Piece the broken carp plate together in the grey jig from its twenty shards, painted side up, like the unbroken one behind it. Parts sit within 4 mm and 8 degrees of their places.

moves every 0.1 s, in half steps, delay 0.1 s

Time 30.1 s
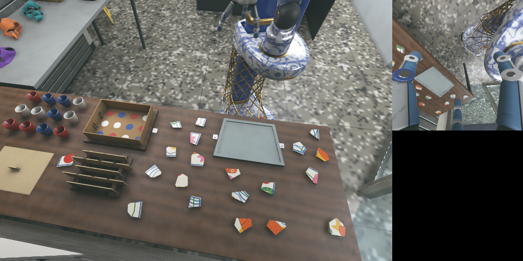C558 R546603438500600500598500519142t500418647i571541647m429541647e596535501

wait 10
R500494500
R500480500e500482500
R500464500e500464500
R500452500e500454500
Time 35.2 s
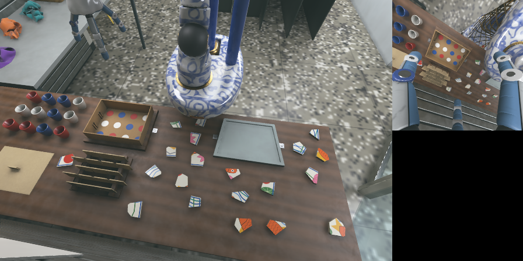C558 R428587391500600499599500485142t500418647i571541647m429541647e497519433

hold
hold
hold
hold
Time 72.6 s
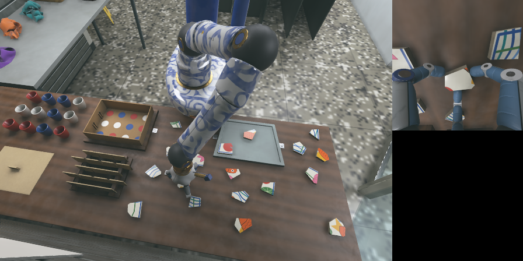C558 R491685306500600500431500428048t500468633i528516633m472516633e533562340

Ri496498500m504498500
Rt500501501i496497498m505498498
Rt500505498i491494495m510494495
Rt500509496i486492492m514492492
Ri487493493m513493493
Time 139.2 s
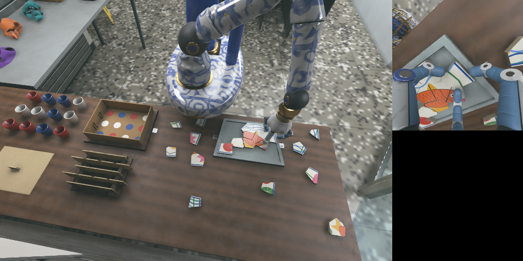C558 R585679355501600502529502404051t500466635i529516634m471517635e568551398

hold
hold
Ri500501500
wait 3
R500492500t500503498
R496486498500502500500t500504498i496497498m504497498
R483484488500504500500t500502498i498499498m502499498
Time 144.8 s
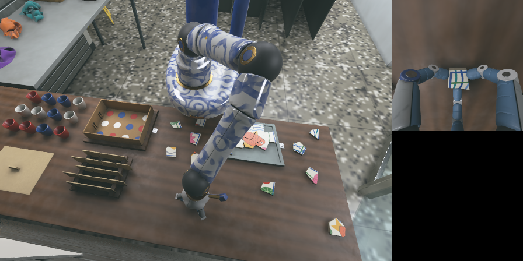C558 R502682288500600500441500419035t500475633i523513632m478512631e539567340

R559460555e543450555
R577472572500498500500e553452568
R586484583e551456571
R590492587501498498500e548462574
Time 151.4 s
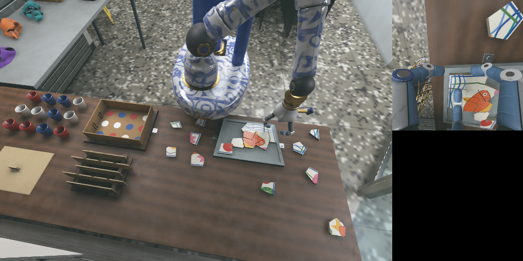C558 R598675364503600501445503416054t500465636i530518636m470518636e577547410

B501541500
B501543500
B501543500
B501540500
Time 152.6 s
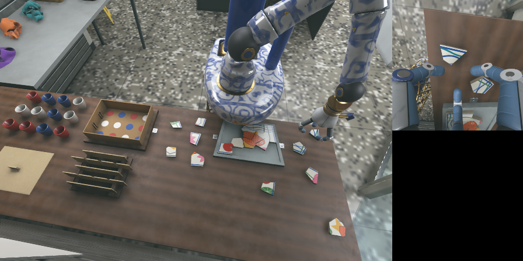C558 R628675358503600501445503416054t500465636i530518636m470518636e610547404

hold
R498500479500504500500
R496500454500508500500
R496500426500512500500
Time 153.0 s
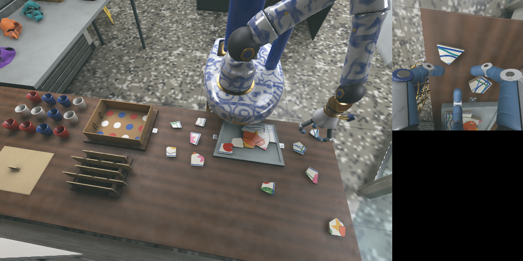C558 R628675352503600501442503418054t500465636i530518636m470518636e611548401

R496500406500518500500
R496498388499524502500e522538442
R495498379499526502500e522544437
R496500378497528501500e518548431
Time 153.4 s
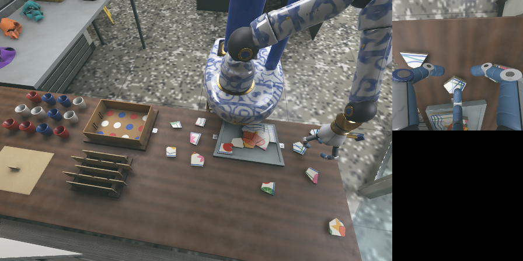C558 R627675332502600501431502427054t500465636i530518636m470518636e615556389

R494500377498532499500e511548426
R494500377498532499500e508552424
R494500377498532499500e500554421
R496500378497532501500e495558419
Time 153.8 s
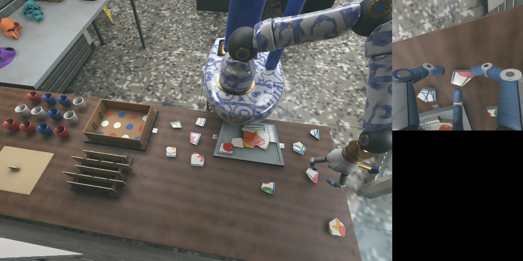C558 R626675303501600500415501448054t500465636i530518636m470518636e617567373

R496500378498530499500e486560415
R497500376498528499500e477564411
R495504379498526499500e469570409
R498506394498522499500
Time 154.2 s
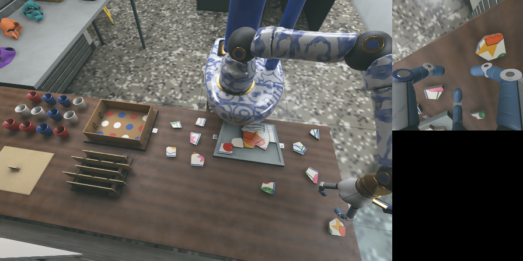C558 R624675280500600500407500464054t500465636i530518636m470518636e612581354

R498510411498516499500
R499514438498510499500
R501516463499506497500
R503510484
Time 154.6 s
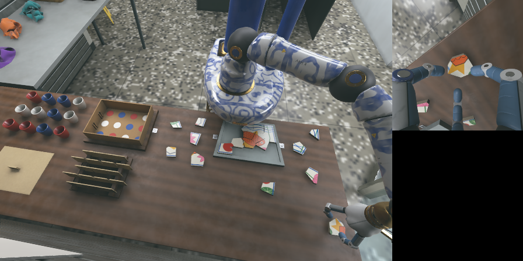C558 R624678266499600501404499472054t500465636i530518636m470518636e604592342

hold
hold
R500500500
R500500500
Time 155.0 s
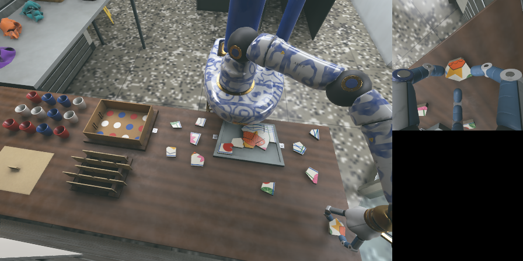C558 R624678266500600500404500472054t500465636i530518636m470518636e604592341

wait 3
R501512498
R503526497
R503530497
R501524498
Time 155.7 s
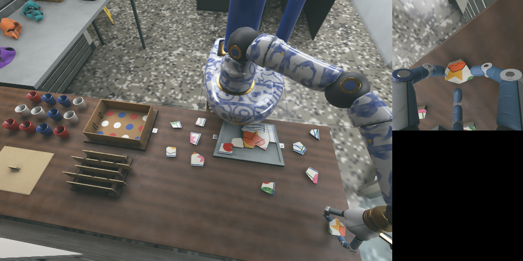C558 R625682265500600500404500472054t500465636i530518636m470518636e603595340

R500512500
hold
hold
hold
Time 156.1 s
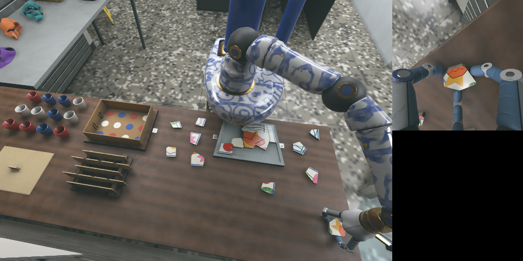C558 R625684265500600500404500472054t500465636i530518636m470518636e603596340

Rt500506496i496498496m504497496
hold
Ri496498497
Rt500499502i498499500m502499500
Rt500503501i493495498m507496498
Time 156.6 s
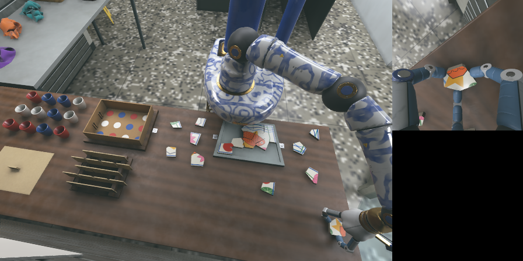C558 R625684265500600500404500472048t500468634i528517634m472516633e603596340

Rt500508498i487492495m513493495
Rt500511495i486492493m514492493
Rm513493494
Rt500509496
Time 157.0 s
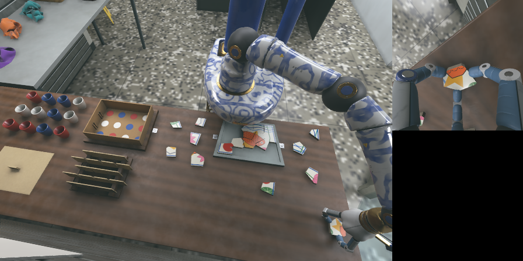C558 R625684265500600500404500472046t500469634i527515634m474515633e603596340

hold
hold
R500478500
R500458500
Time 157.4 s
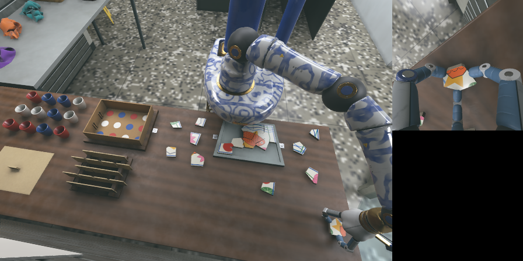C558 R625683265500600500404500472046t500469634i527515634m474515633e603595340

R499452502
R500460500
R500476500
hold
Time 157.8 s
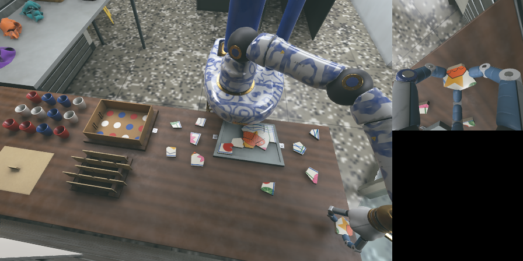C558 R624675265500600500404500472046t500469634i527515634m474515633e603590341

hold
hold
B497500500
B488502500
Rt500509496i487494494 B474504500
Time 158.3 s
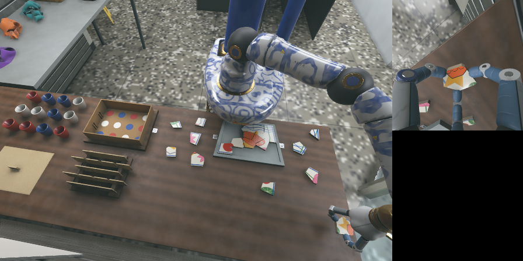C558 R625675268500600500404500472046t500469634i527515634m474515633e604590343

B461506500
B451507500
B444508500
B442508500
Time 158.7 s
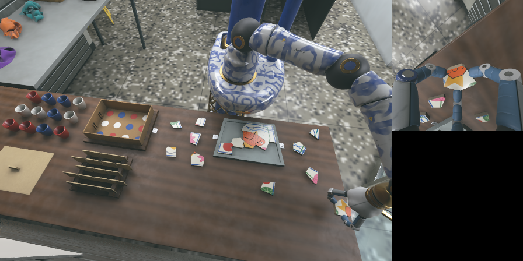C558 R631675285500600500404500472046t500469634i527515634m473515633e610590361

B442509500
B447508501
B455507501
B466505500
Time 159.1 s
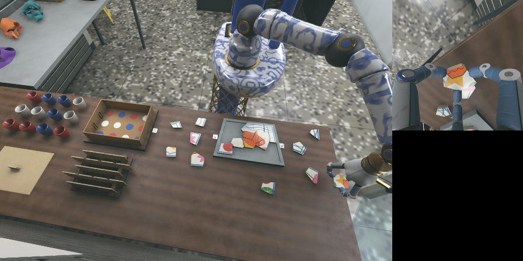C558 R639675309500600500404500472046t500469634i527515634m473515633e617590383

B479503499
hold
hold
hold
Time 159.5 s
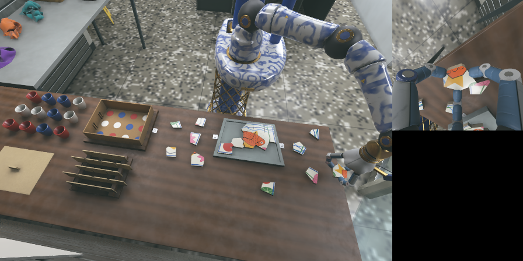C558 R639675312500600500404500472046t500469634i527515634m473515633e618590388

hold
hold
hold
R481498509
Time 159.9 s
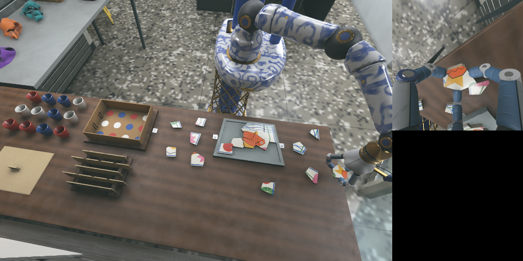C558 R639675312500600500404500472046t500469634i527515634m473515633e618590388

R460498519500498500500
R437496533500496500500
R419498543500496500500
R403498550500494500500e508438532
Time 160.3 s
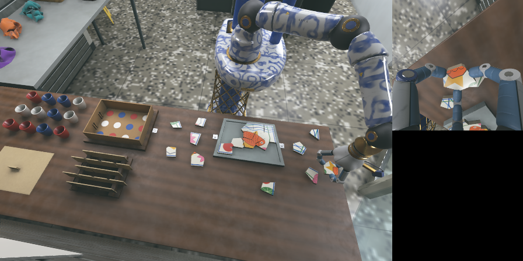C558 R627675318501600500405501470046t500469634i527515634m473515633e620580393

R396498556501494503500
R391498556501494503500
R391498556501492503500
R391496556501492503500e477452503
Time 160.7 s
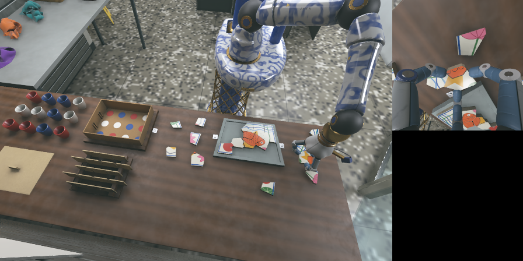C558 R603675331501600499406501465046t500469634i527515634m473515633e618567397

R393498557502492501500e474458499
R393498557502492501500
R392498554501492503500
R394498555503492503500
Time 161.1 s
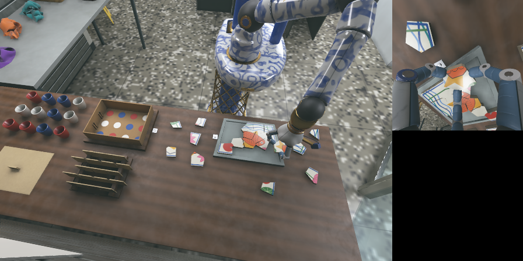C558 R584675342501600499408500460046t500469634i527515634m473515633e611558396

R393498557504492502500e452468480
R391500556502492501500e447472476
R397502554502494501500e443476475
R407502550502496501500t500510496i487495495e445482475
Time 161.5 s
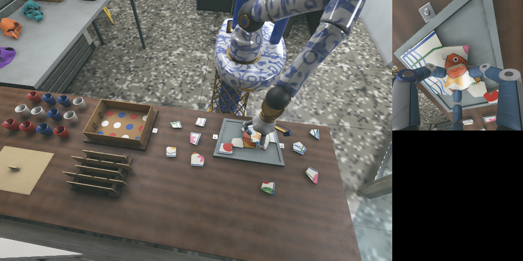C558 R559675355501600500411501455046t500469634i527515634m473515633e600551391

R425504541502496501500
R444506527
R463510518
R482506510
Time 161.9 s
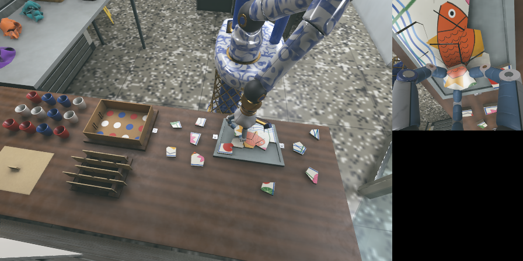C558 R549676360501600500412501453045t500470634i527516634m473515634e591550387

hold
hold
R500500500
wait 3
R500502500500498500500
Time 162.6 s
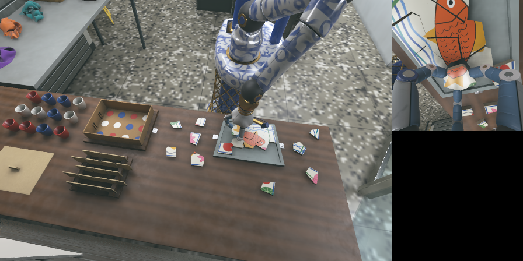C558 R549677360500600500412500453045t500470634i527516634m473515634e591550387

R501506498500496500500
R499508497
R499508497
R500506500
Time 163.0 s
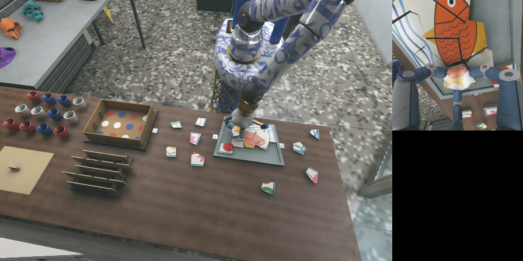C558 R548679360500600500412500452045t500470634i527516634m473515634e590551386

R500506500
R502506501
R503504497
R505500498
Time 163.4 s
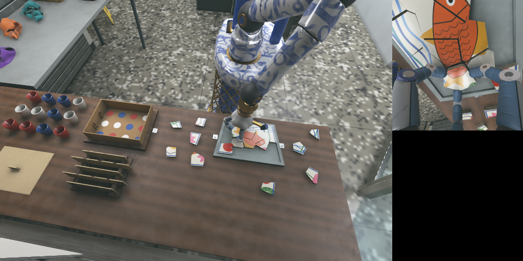C558 R549680360500600500412500452045t500470634i527516634m473515634e590552385

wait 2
R500500500
hold
Rt500506497i492496497m508496497
Rt500501500i498499500m502499500
Rt500499500i500500501m499500500
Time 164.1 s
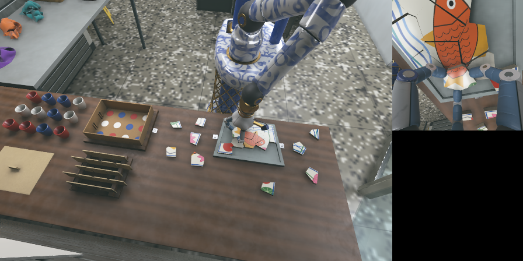C558 R549680359500600500412500452046t500470634i527516634m473515634e590552385

Rt500498500i501501503m499501500
Rt500498499i502501503m499501499
Rt500498499i503502504m499501500
Rt500495503i506503507m497502503
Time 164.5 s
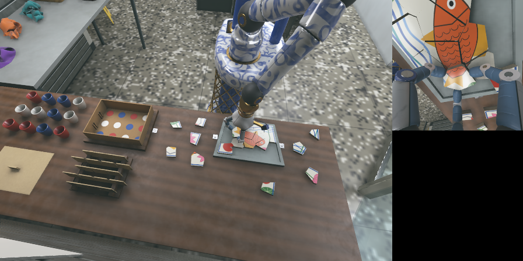C558 R549679359500600500412500452049t500467634i527516636m471516634e590551385

Rt500497503i508504508m498502503
Rt500499502i510506508m499501502
R500504500i512507507
Ri514508507
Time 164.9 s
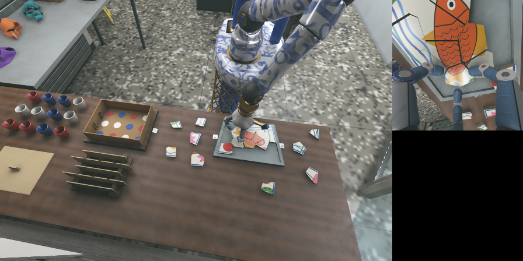C558 R549678360500600499412500452053t500465636i527516639m469518637e590551386

R500506500i515508506
R501506498i516509506
Ri517510505
Ri517510504
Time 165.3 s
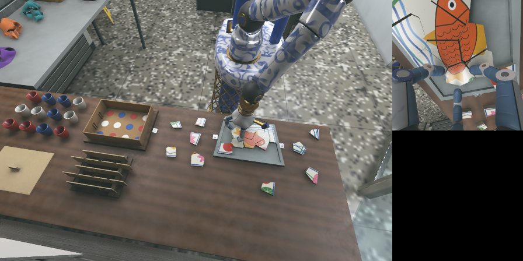C558 R549678359500600499412500452055t500465636i531517641m469518637e590550386

hold
Ri515509503
hold
hold
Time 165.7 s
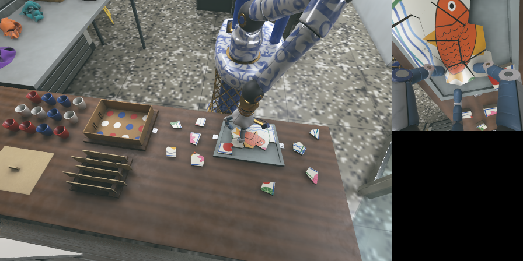C558 R549678359500600498412500452060t500465636i537521642m469518637e590550386

Ri509506503
R498508499
R498502499i508505503
R498500499i507505503
Ri504504502
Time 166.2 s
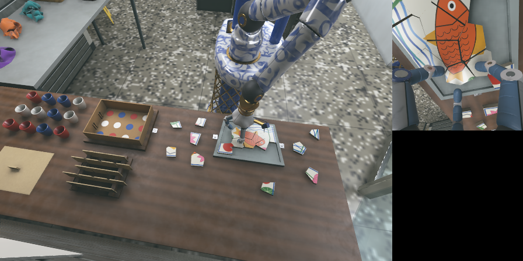C558 R549677359500600499412500452063t500465636i541523644m469518637e590550387

R500502500i502502501
Ri500501500
Rt500499501i498500500
Ri497500499
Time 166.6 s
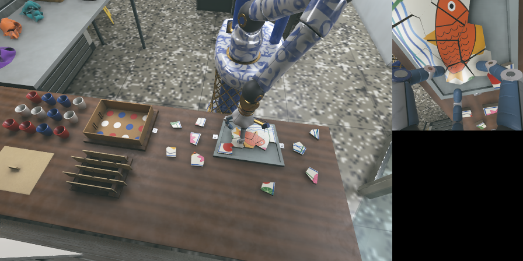C558 R549677359500600499412500452063t500464637i541523643m469518637e590550387

Ri496499499
Ri495498499
Ri495498499
R500500500i495497499
R500494500i496498499
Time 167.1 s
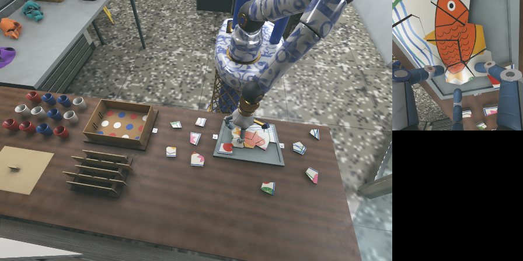C558 R549678359500600500412500452060t500464637i536522642m469518637e591550386

R500490500i497498499
Ri498498497
Ri498498496
Rt500501500i498498496
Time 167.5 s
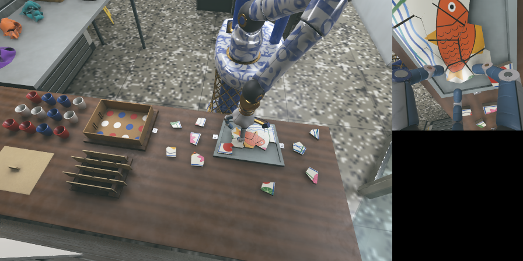C558 R549676359500600500412500452057t500464637i532519639m469518637e591549387

hold
R500500500498494499500t500502498i497498496m504497496
R497502501497484497500t500504496i496498496e486496496
R495504502496472489500i496498496m504497496
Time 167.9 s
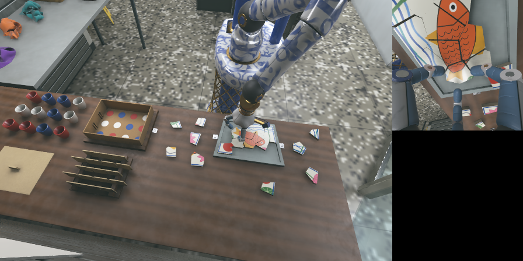C558 R549677360502600499416501445049t500467634i528516634m472516634e590549387

R493504501496460485500i497498498m503498499
R492504499496450480500t500502499
R492506499496450480500e446502478
R492506499497458481500t500500501i499499499m501500499
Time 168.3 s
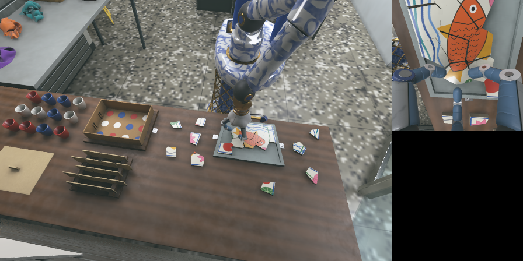C558 R548678359515599498440508420044t500469633i526515633m475514633e578548383

R494504499499468487500t500502500i494497497m506497497
R496502500501480492500i499500500m500500499
Rt500502499i496498499m504498499
R500500500500498500500i502501501m497502501
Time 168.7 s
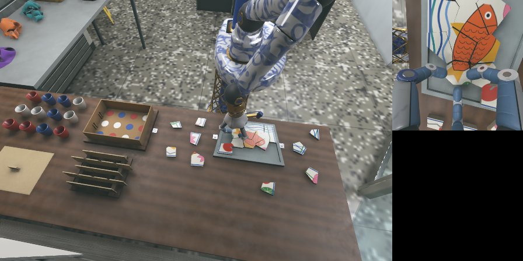C558 R547678359521598501451511414039t500471633i523513632m477513631e574549381

Ri502501501
hold
hold
R500502500
R500506500
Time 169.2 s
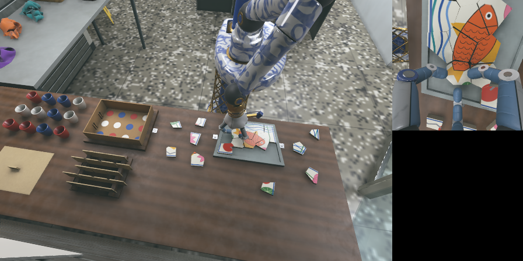C558 R547678359520598500451510414042t500471632i525514632m475515632e574549381

R498508499
R498508499
R500506500
R502506501
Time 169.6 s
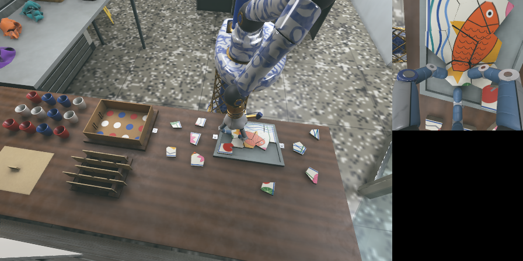C558 R547680359520598500451510414042t500471632i525514633m475515632e574550380

R504504500498504499500
R509500500498508499500
R509498500500510500500
R509500500500508500500
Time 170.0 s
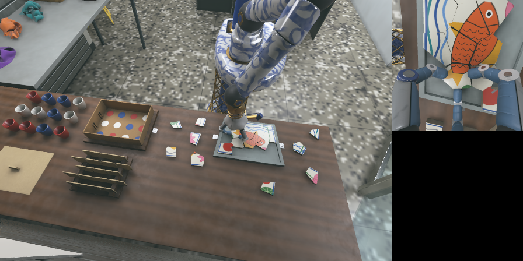C558 R548680359521598499448510415042t500471632i525514633m475515632e574550380

hold
hold
hold
R498498499m501499501
R496494500
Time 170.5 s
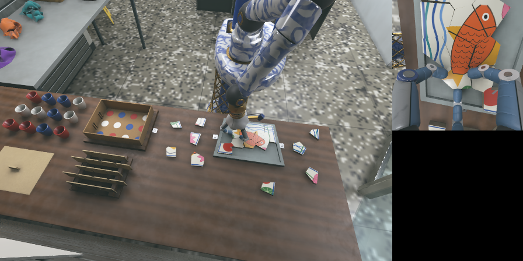C558 R549680359521598498445510417042t500471632i525514633m474515632e574550380

R496486500
R497480501
R500484500
hold
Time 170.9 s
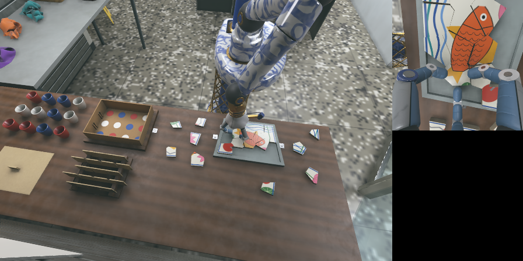C558 R548677359521598498445510417041t500471632i525514633m475514633e574548382

hold
hold
hold
R505496485502508501500t500497500i503501500m497502499
R514492465501516503500
